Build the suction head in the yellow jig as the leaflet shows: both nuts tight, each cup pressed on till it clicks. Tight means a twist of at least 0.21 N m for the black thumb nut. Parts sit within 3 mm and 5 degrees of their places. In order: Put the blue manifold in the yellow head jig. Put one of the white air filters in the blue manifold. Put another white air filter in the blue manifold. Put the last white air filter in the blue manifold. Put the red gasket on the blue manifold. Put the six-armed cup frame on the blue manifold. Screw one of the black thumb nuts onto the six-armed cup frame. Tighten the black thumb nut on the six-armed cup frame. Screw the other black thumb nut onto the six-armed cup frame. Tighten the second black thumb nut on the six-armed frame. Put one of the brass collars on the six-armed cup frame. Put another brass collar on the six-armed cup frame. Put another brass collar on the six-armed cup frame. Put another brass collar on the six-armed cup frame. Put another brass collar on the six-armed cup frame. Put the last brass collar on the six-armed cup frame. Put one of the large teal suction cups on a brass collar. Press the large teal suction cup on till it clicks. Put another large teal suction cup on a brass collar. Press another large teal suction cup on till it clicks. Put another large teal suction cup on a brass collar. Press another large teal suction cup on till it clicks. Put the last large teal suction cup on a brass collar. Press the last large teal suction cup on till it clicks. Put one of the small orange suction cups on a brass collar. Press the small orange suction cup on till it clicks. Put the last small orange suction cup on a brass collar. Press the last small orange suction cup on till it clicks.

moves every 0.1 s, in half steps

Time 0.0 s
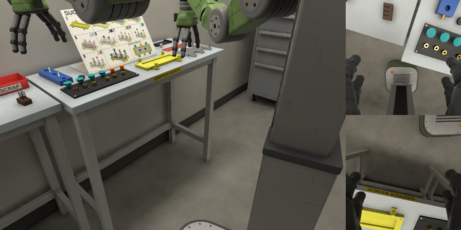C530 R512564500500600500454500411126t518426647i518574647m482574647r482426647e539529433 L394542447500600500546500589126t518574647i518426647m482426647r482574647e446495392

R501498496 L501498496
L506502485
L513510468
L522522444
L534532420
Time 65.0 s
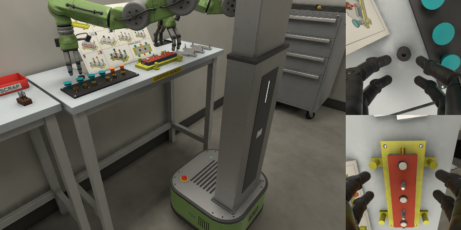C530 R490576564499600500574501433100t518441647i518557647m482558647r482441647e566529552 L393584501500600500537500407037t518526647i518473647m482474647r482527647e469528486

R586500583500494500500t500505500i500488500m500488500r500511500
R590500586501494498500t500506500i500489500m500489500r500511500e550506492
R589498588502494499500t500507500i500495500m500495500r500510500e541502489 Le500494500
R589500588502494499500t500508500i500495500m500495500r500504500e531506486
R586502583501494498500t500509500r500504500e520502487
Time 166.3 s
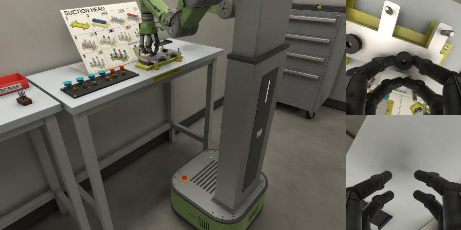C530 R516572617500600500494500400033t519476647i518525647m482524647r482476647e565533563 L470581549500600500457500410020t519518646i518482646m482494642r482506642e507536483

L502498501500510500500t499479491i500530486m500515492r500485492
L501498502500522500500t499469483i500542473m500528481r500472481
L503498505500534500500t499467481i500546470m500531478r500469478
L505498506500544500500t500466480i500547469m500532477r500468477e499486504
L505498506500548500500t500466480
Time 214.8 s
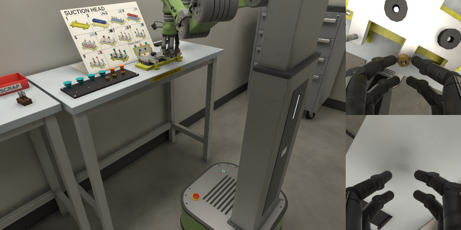C530 R516572617500600500494500400033t519476647i518525647m482524647r482476647e562525557 L495581543500600500531500595023t518520647i518481647m482485645r482514645e517534470

hold
hold
Lm500498500r500502500
L501488496
L501470496
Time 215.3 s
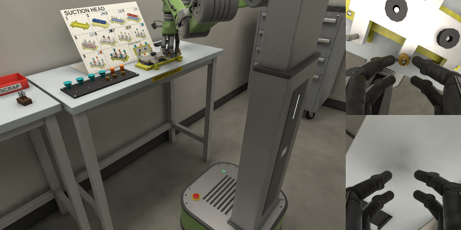C530 R516572617500600500494500400033t519476647i518525647m482524647r482476647e562525557 L495579542500600500531500595025t518521647i518480647m482480647r482520646e517534470

L494456492
L482454484500504500500
L458464467498508499500
L432480447498512499500
L414492431500516500500
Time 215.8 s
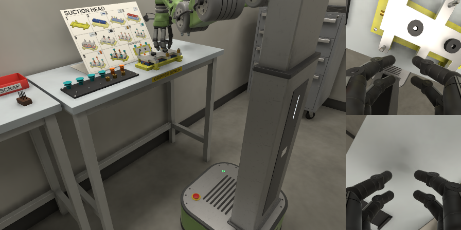C530 R516572617500600500494500400033t519476647i518525647m482524647r482476647e562525557 L485571535500600500538500593025t518521647i518480647m482479646r482520646e515528467

L401498424500518500500
L398500421499520502500
L398504421499522502500
L401510424498522501500e477502487
L407516427498520501500e475506493
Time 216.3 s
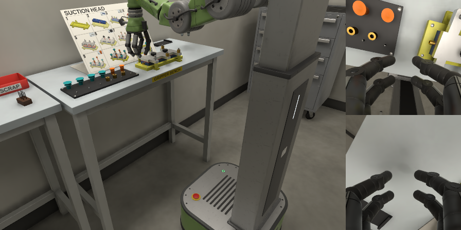C530 R516572617500600500494500400033t519476647i518525647m482524647r482476647e562525557 L459572515501600501554499584025t518521647i518480647m482479646r482520646e511527460

L420526437499516502500e477506493
L435536450499514502500
L455544462499510502500
L475542478499506502500
L490534491499504502500
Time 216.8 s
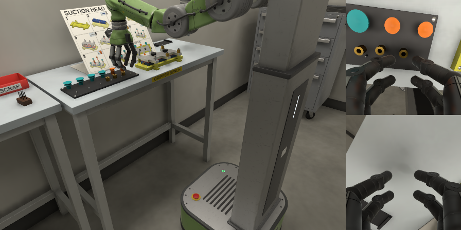C530 R516572617500600500494500400033t519476647i518525647m482524647r482476647e562526557 L446582505501600500562499579025t518521647i518480647m482479646r482520646e507530459

hold
hold
hold
hold
L503510497
L503520497
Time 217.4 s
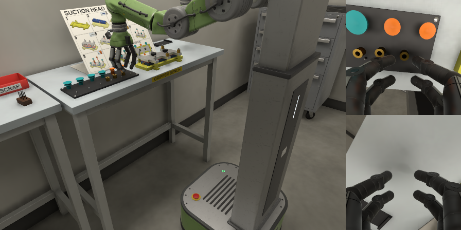C530 R516572617500600500494500400033t519476647i518525647m482524647r482476647e562526557 L446584505500600500562500578025t518521647i518480647m482479646r482520646e507531458

L503524497
L502522499
L502520499
L502514499
L501508498
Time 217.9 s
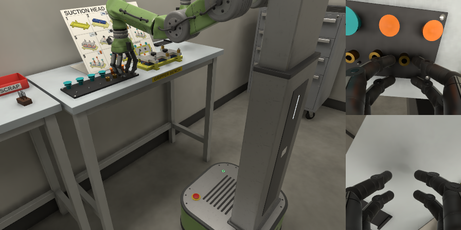C530 R516572617500600500494500400033t519476647i518525647m482524647r482476647e562526557 L446589505500600500562500578025t518521647i518480647m482479646r482520646e507533458

hold
hold
hold
Lt500495500i500504500m500504500r500496500
Li500505500m500505500
Lt500495500i500505500r500496500
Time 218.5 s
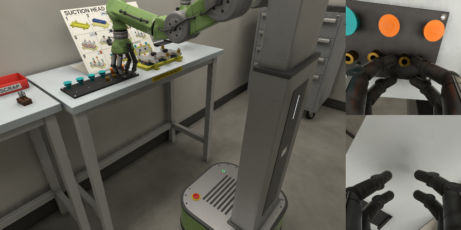C530 R516572617500600500494500400033t519476647i518525647m482524647r482476647e562526557 L446590505500600500562500578017t518516647i518483647m482483647r482518646e507534458

Lt500495500i500505500m500505500r500496500
Li500504500m500505500r500496500
L502494499t500499500i500501500m500501500r500499500
L502478499t500496498i500507497m500504498r500496498
L503456503500498500500t500493496i500512495m500508496r500492496
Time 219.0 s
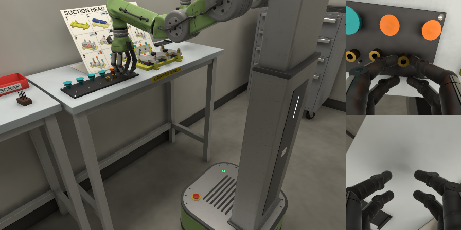C530 R516572617500600500494500400033t519476647i518525647m482524647r482476647e562526557 L446587505500600500562500578013t518514647i518485647m482488646r482513645e507533458

L507438512500494500500t500490495i500514494m500511495r500489495
L514430525500492500500r500492497
L523436542500490500500t500491497r500495499
L531446559500488500500i500514495
L538460576498486499500
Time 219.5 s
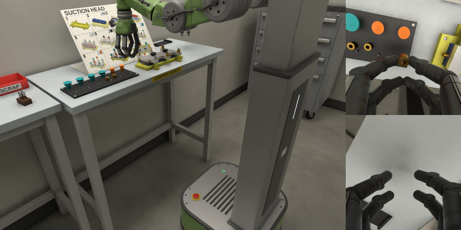C530 R516572617500600500494500400033t519476647i518525647m482524647r482476647e562526557 L451571515499600500555500584011t518513646i518486646m482494643r482507643e506527462

L545472588500484500500
L554482603501482498500
L559490613501480498500
L562494618502480501500
L560498617502480501500
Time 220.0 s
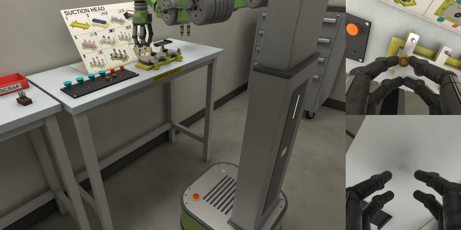C530 R516572617500600500494500400033t519476647i518525647m482524647r482476647e562526557 L465568544500600499540501592011t518513647i518486646m482494643r482507643e504524478

L556502610502482501500
L549506595504486499500
L536518564504490499500
L520526533
L505520510
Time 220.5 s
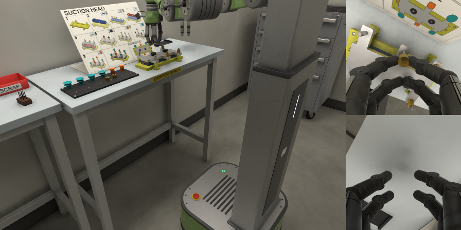C530 R516572617500600500494500400033t519476647i518525647m482524647r482476647e562526557 L475573563500600499531501595011t518513647i518487646m482494643r482507643e504524493

L500508500
hold
hold
hold
L499498496
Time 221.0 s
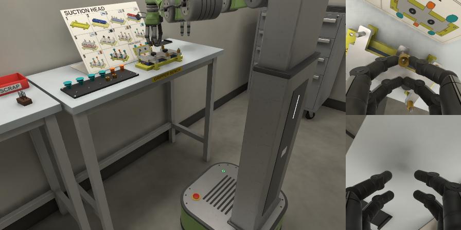C530 R516572617500600500494500400033t519476647i518525647m482524647r482476647e562526557 L475573563500600500531500595011t518513647i518487646m482494643r482507643e504524493

L498500493502500501500
L498502493
L499508496
L501510498
L501510498
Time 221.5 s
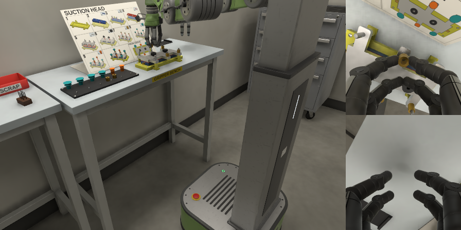C530 R516572617500600500494500400033t519476647i518525647m482524647r482476647e562526557 L474575563500600501531499595011t518513647i518487646m482494643r482507643e504526492

L501508498
L501510496
L501510496
L501510496
L501508498
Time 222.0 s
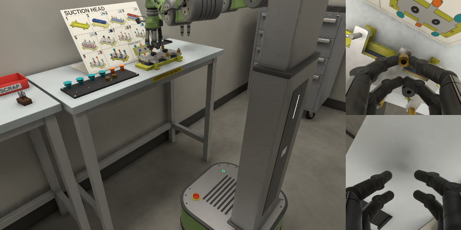C530 R516572617500600500494500400033t519476647i518525647m482524647r482476647e562526557 L474578562500600501531499595011t518513647i518487646m482494643r482507643e504527492

L499508498
L499508498
L501510496
L501510496
L501510496
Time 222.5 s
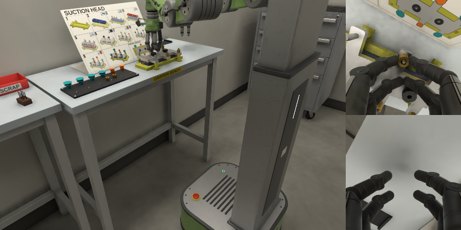C530 R516572617500600500494500400033t519476647i518525647m482524647r482476647e562526557 L474581562500600501531500595011t518513647i518487646m482494643r482507643e504528491

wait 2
Lt500493497i500510496m500503499r500497499
Lt500498499i500503499m500501500r500499500
Lt500501500i500499500m500499500r500501500
Lt500501500i500499500m500499500r500501500
Lt500502500i500498500m500498500r500502500
Lt500502500i500497500m500497500r500503500
Lt500505500i500494501m500494501r500507501
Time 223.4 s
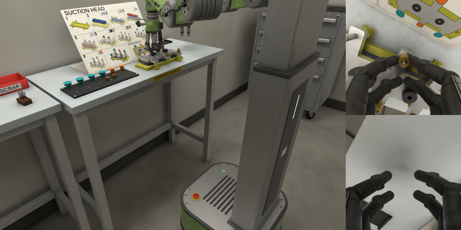C530 R516572617500600500494500400033t519476647i518525647m482524647r482476647e562526557 L474581562500600501531499595015t518516647i518485646m482491644r482509644e504529491

Li500492501m500491502r500509502
Lm500491502r500508502
Li500498500m500493502r500506502
Lm500495502r500505502
Lm500496502r500505502
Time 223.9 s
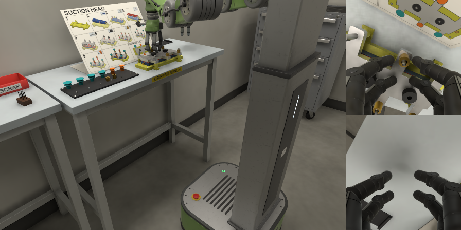C530 R516572617500600500494500400033t519476647i518525647m482524647r482476647e562526557 L474581562500600501531499595026t518521647i518478647m482482646r482518646e504529491

L499496498i500501500m500496501
L499480498m500496501r500504501
L499460496r500502500
L491452481500498500500m500501500r500500499
L478458460m500501500
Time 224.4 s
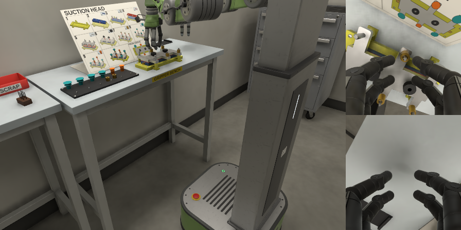C530 R516572617500600500494500400033t519476647i518525647m482524647r482476647e562526557 L473575561500600501531499595025t518521647i518479647m482478647r482522647e504526491

L462472431500498500500r500499500
L447488403500496500500r500499500
L435498386498494499500
L431498380498494499500
L431500380498494499500
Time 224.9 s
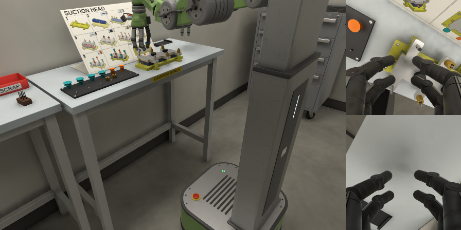C530 R516572617500600500494500400033t519476647i518525647m482524647r482476647e562526557 L460571537500600501527499596025t518521647i518479647m482479647r482521647e503528475

L433500381498494499500
L431502380498494501500
L431502380498494501500
L433510385498494501500
L439518393498494499500
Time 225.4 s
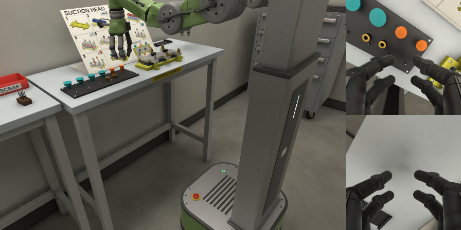C530 R516572617500600500494500400033t519476647i518525647m482524647r482476647e562526557 L442572507500600502522499598025t518521647i518479647m482479647r482521647e502528462

L449530408
L460540430498498501500
L475544455498498501500
L488540476
L498526491499498502500
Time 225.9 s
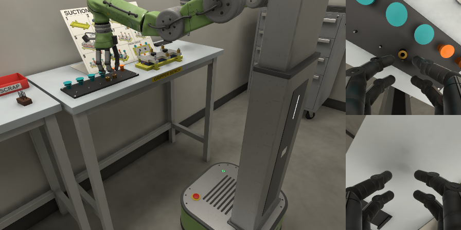C530 R516572617500600500494500400033t519476647i518525647m482524647r482476647e562526557 L433582491501600501520499598025t518521647i518479647m482479647r482521647e501532457

hold
L502500499
hold
L501500498
L502508499
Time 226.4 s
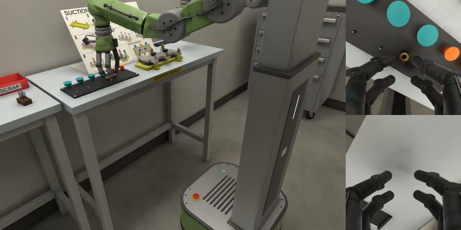C530 R516572617500600500494500400033t519476647i518525647m482524647r482476647e562526557 L433583491500600501519500598025t518521647i518479647m482479647r482521647e501533457

L502518499
L502524499
L502524499
L502520499
L502514499
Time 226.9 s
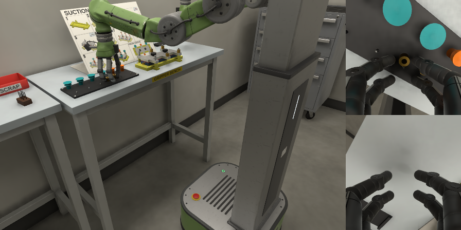C530 R516572617500600500494500400033t519476647i518525647m482524647r482476647e562526557 L433589491500600500519500598025t518521647i518479647m482479647r482521647e502535457

hold
hold
L502500499
hold
Lt500497500i500503500m500504500r500497500
Lt500494500i500505500m500506500r500495500
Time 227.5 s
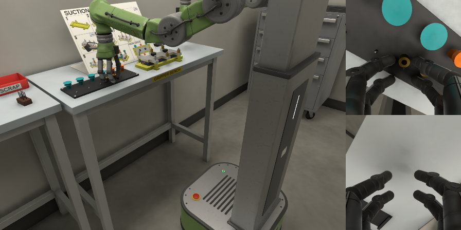C530 R516572617500600500494500400033t519476647i518525647m482524647r482476647e562526557 L433590491500600500519500598024t518520647i518480647m482480647r482520647e502536456

Li500505500r500495500
Lt500494500i500505500m500506500r500495500
Lt500499500i500501500m500502500r500499500
Lt500496498i500506498m500506498r500494498
L501496498t500493496i500512495m500510495r500490496
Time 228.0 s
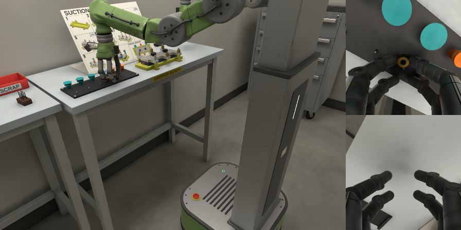C530 R516572617500600500494500400033t519476647i518525647m482524647r482476647e562526557 L433590491500600500519500598014t518515647i518484647m482487647r482514646e502536456

L501478498t500491496i500514494m500512494r500488495
L502456501m500509496
L507438510t500491497
L514432525t500492497i500511496m500504499r500496499
L521436542498500499500t500491497i500512495m500505498r500495498
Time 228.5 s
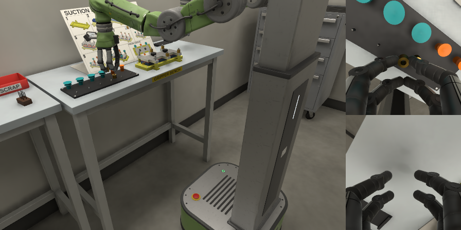C530 R516572617500600500494500400033t519476647i518525647m482524647r482476647e562526557 L434578493499600501519499598011t518513646i518486646m482494643r482507643e502531457

L529446556
L538458576t500494498i500509497m500501500r500499500
L546470592t500495498i500507498m500500501r500501500
L552482607t500496499i500506499m500498501r500502501
L556490614
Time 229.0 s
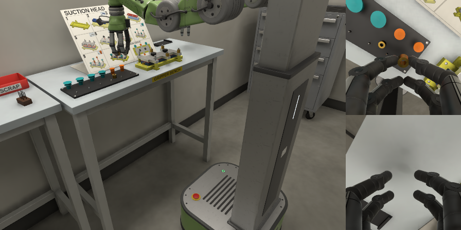C530 R516572617500600500494500400033t519476647i518525647m482524647r482476647e562526557 L444569515500600499519501598012t518513646i518485646m482493644r482508644e501526466

L558494617i500508498m500500499r500499500
L558498617502502501500t500494498i500509497m500502499r500498499
L554502609t500493497i500510496m500503499r500496499
L548508593t500492496i500511495m500504498r500496498
L534518564i500512495m500505498r500495498
